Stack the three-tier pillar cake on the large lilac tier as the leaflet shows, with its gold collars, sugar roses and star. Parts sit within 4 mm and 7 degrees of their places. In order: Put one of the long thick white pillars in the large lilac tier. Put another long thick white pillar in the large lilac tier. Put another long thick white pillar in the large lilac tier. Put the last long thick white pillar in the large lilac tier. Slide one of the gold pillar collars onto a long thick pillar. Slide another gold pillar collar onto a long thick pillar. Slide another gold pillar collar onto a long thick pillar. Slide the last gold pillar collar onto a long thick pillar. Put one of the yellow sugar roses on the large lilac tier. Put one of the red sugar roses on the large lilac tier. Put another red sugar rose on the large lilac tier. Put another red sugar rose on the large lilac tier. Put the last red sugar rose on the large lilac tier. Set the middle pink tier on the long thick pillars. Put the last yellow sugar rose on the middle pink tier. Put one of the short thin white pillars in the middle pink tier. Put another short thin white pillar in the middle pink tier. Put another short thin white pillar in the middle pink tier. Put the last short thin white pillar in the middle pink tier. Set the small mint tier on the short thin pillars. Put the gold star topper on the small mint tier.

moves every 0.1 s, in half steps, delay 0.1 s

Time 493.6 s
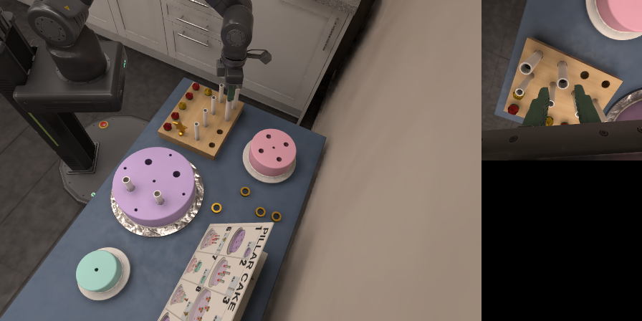C561 R510676401500600500510500401033e451549422

hold
hold
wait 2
R498498499
hold
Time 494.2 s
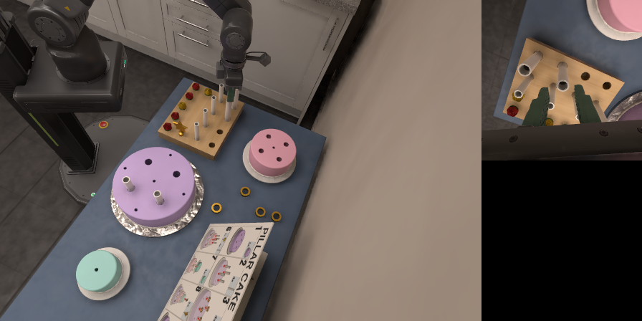C561 R510677401500600500510500401033e451550422

hold
hold
R498512500
R500526498
R500538498
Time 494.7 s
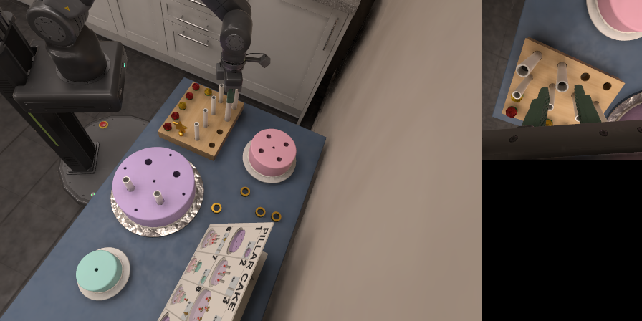C561 R510679401500600500510500401033e452550422

R498546500
R496540501
R498526500
R498510500
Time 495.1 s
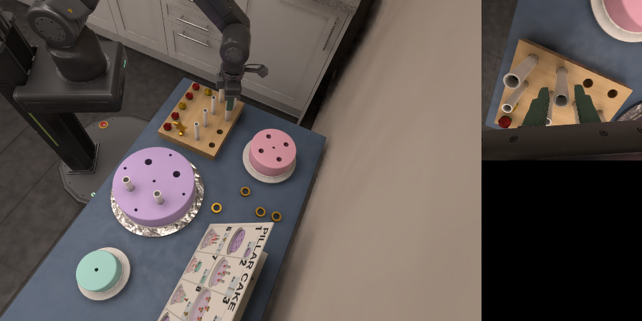C561 R510688400500600500510500401033e458555421

hold
hold
R498500500500500500477
hold
hold
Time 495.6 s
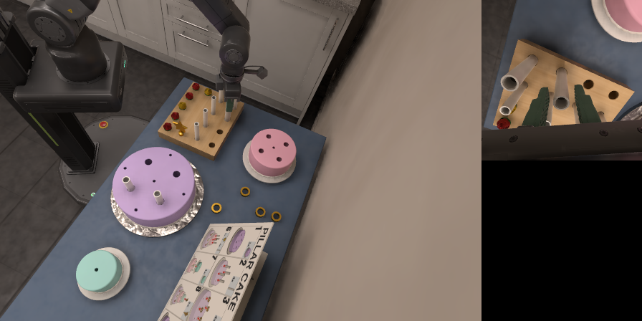C561 R510689400500600500510500401033e459555421

hold
hold
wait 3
R498480500
R498460500
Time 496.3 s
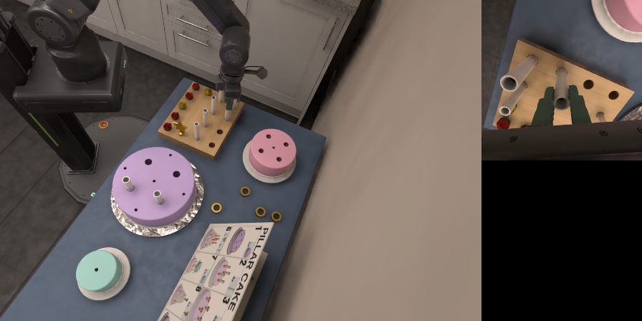C561 R510688400500600500510500401018e459555421

R498430500
R493406497
R482396486
R469400474
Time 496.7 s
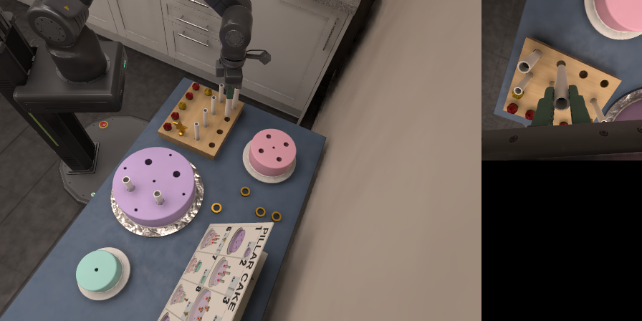C561 R509672400500600500510500401018e450548422

R453418458
R437440443
R424466432
R419486427
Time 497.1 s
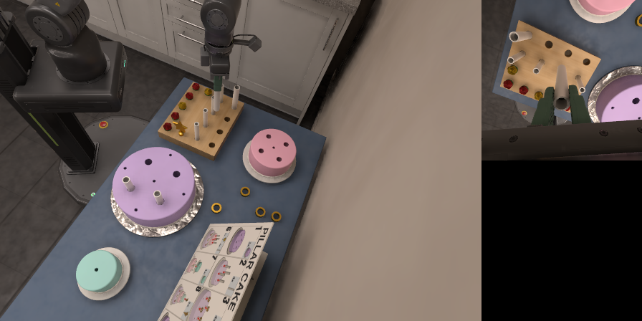C561 R498656389500600501510501401018e434540419

R417502427
R419512427
R419514425498500500500
R417514425
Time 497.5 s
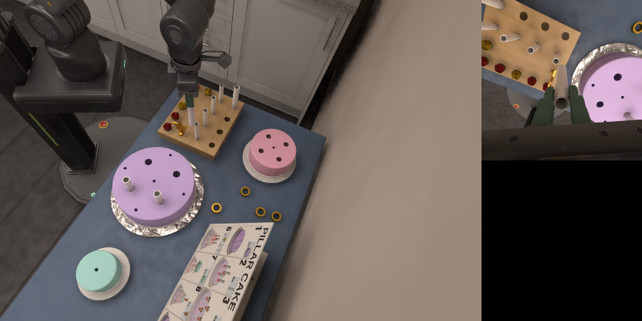C561 R480656373500600501510501401018e424537414

R417514425
R419514427
R421514428
R425514433
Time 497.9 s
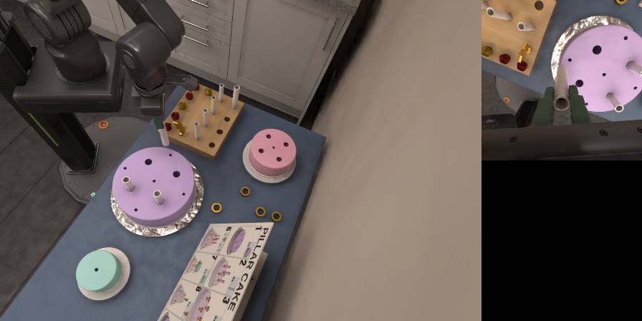C561 R462659356500600501510501401018e419536408

R445518451
R471520472
R489512490
hold
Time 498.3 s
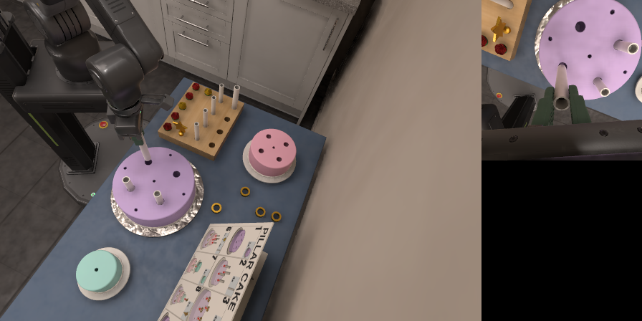C561 R453663347500600500510500401018e418537401

R499500502
hold
hold
hold
hold
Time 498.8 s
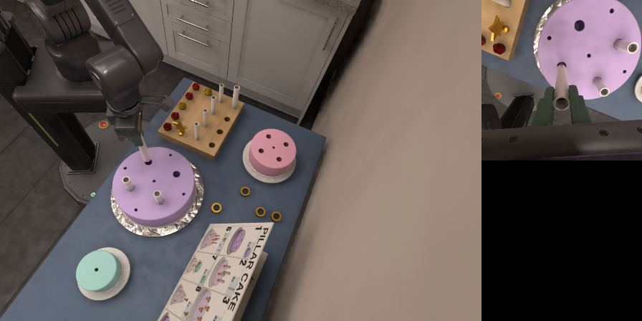C561 R452664347500600500510500401018e418538401

R501498504
hold
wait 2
R498510500
R498524500
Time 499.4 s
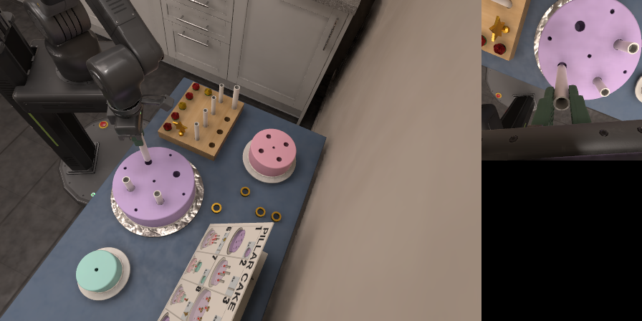C561 R453663347500600500510500401018e418538401

R500538502
R500550502
R500556502
R500556500
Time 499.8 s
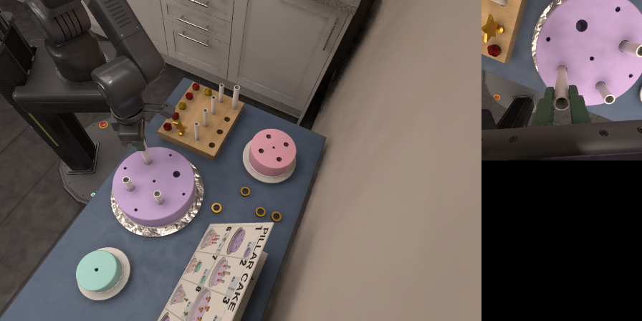C561 R453672347500600500510500401018e423540396

R499552502
R499546502
R499534502
R499522502
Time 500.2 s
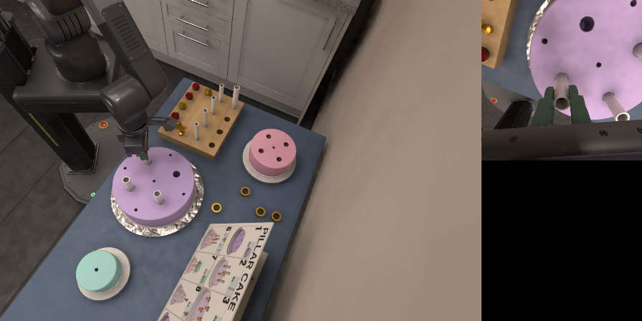C561 R453683347500600500510500401018e431545390

R499510502
R499502502
hold
hold
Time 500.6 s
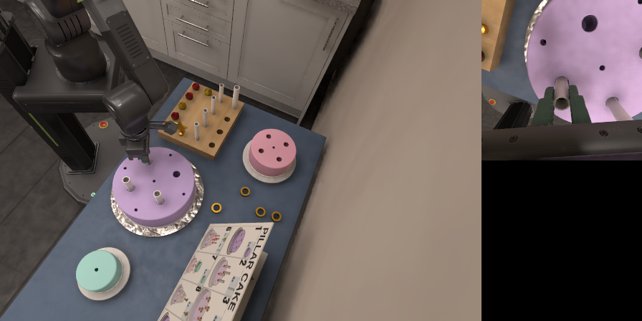C561 R453687347500600500510500401018e433547388

R500498500500500500515
hold
R499500502
hold
hold
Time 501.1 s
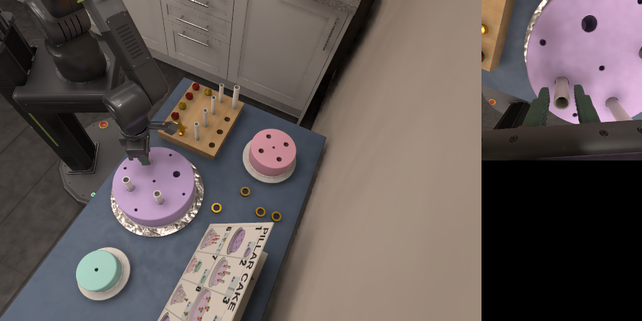C561 R453687347500600500510500401033e433547388

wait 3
R499482502
R500464502
R500436502
R506418509
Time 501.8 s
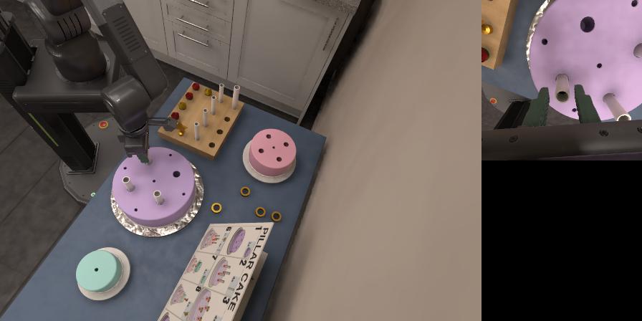C561 R453681347500600500510500401033e430545390

R529436534
R555470561
R569492576
R572500580
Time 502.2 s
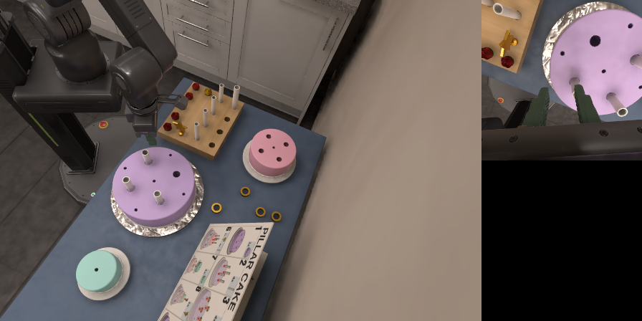C561 R461670356500600500510500401033e425540401

R572502580
R572504580
R572504580
R572502580
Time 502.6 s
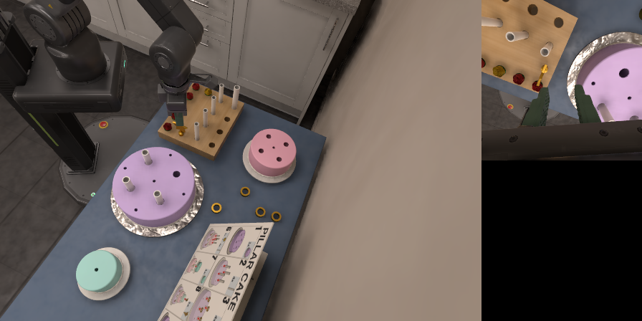C561 R477671373499600500510500401033e431540409

R572502580
R572502578
R572502578
R572502580
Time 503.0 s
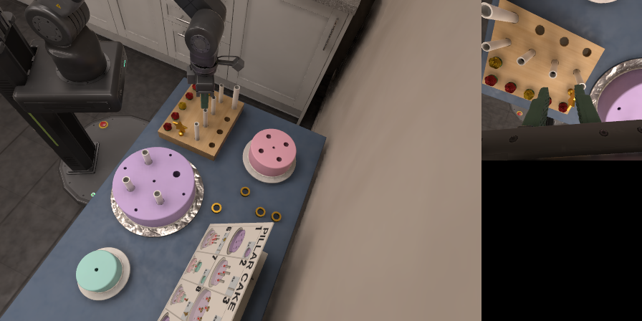C561 R493671390500600500510500401033e438542417

R572502580
R572502578
R569506574
R561512566
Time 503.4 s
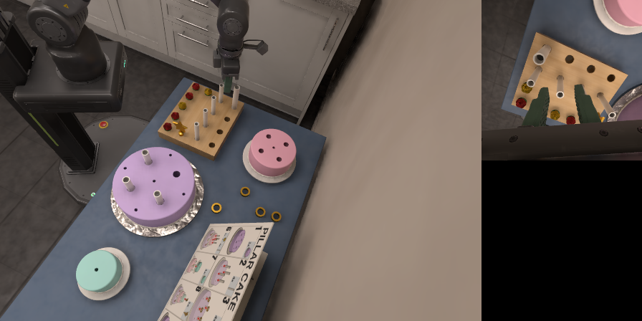C561 R509672407500600500510500401033e446546424

R536522539
R511528514
R499518502
hold
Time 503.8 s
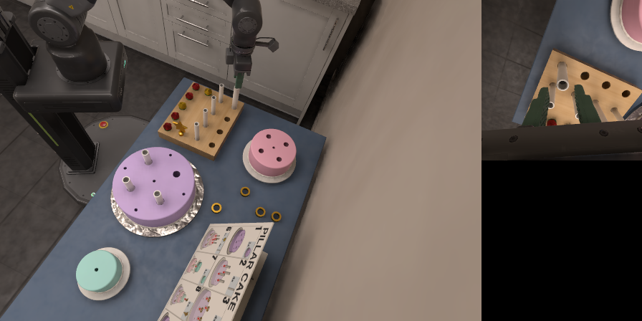C561 R516677415500600500510500401033e453551429

hold
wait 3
R498498499
hold
R498500499
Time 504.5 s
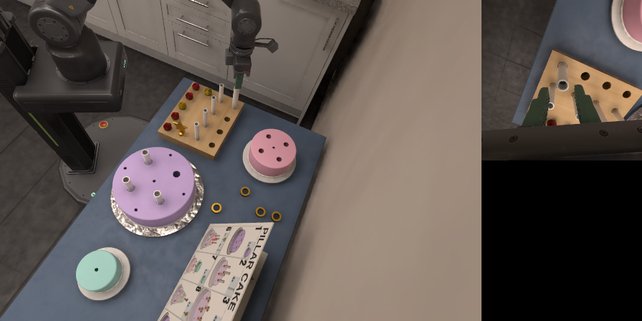C561 R516677415500600500510500401033e454551429

hold
hold
hold
R500510500
R500524498
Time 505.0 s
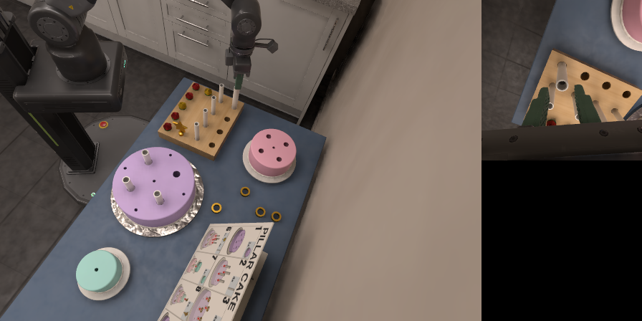C561 R516677414500600500510500401033e454551429

R500538498
R498544500
R498540500
R498526500
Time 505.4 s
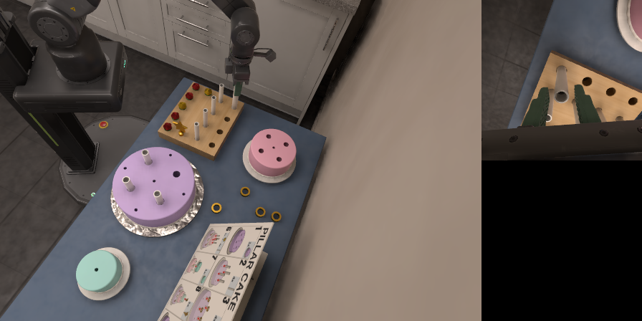C561 R516686414500600500510500401033e459555429

R498512500
hold
hold
R498498500500500500477
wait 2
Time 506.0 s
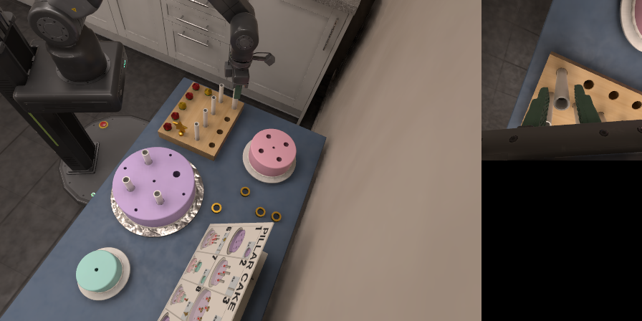C561 R516689414500600500510500401033e461557429

hold
hold
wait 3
R498484500
R498466500
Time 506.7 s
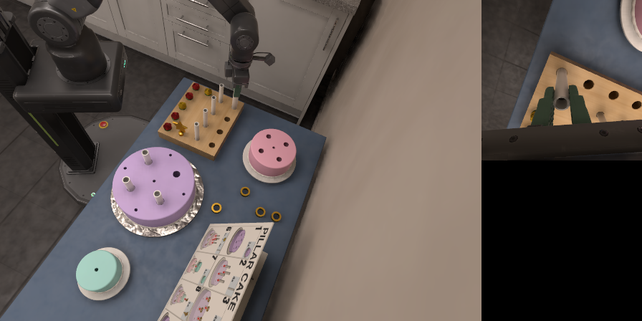C561 R516689414500600500510500401018e461557429

R498438499
R494418493
R484410477
R476416458
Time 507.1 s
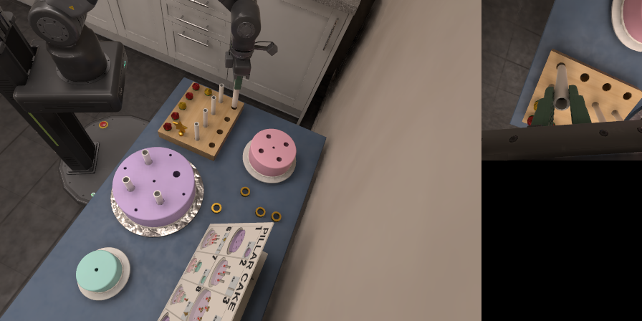C561 R516676414500600500510500401018e453551428

R464440436
R455464420
R449484413
R448494411
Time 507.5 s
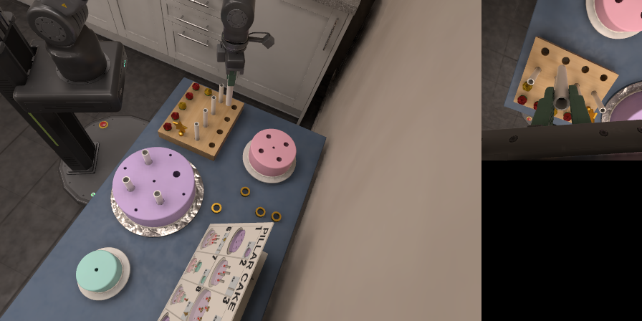C561 R509663401500600500510500401018e442544422

R450498411
R448498411
R448498411
R448496411
